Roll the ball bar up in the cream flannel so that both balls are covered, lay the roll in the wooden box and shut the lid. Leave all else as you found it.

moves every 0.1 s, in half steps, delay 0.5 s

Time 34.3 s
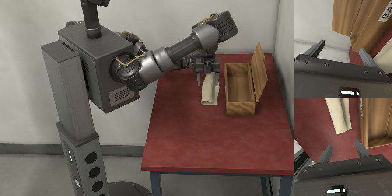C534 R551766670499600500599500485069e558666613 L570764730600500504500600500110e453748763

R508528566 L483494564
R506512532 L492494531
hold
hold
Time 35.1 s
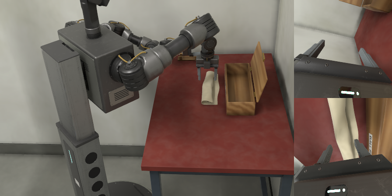C534 R555782707500600499599500483069e546684652 L560761768600500503500600500110e434738781

R500544500
R502548501502504501500
R500544500 L501500498
R500536500
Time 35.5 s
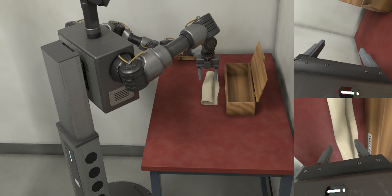C534 R555782707500600500599500483069e546684651 L560761768600500503500600500110e434738781

R501520498
R500508500
R500500500 L500500500
R498500499500500500460
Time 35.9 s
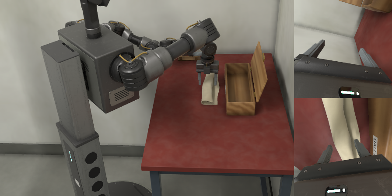C534 R555791707500600500598500479069e546689652 L560761768600500503500600500110e434738781

R500500500500500500460
R500500500500500500460 L499500502
R500500500500500500490
R498500499500500500490
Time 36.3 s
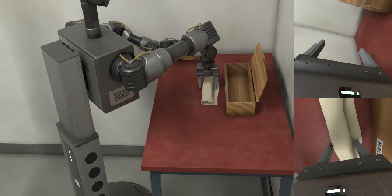C534 R555794707500600501598500479069e547693653 L560761767600500503500600500110e434738781

R500500500500500500490
R500500500500500500490
R500500500500500500490
R498500499500500500490
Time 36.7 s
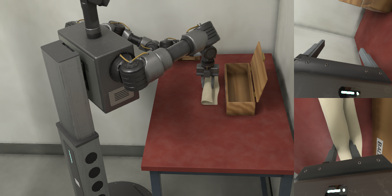C534 R555794707500600501598500479031e547693653 L560761768600500503500600500110e434738781

R500498500500500500490
R500498500500500500490
R500498500500500500490
R500500500500500500490
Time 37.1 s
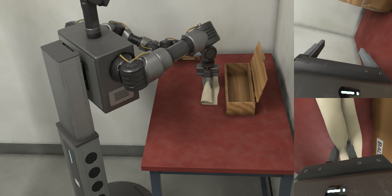C534 R555794707500600501598500479029e547693653 L560761768600500503500600500110e434738781

R500500500500500500490
hold
hold
hold
